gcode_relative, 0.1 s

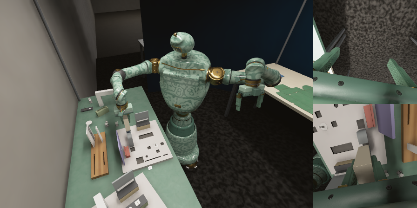R 566 -203 217, 0 1 -100, 71 -71 0, 29. L 314 453 367, 20 16 -97, -60 80 0, 110. Base. Camera 1096 323 908, -69 -38 -62, -45 89 -5

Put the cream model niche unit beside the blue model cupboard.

T1 G91 G1 X0.1 Y-0.6 Z-9.0 A0.0 B0.0 C0.0 S0.5
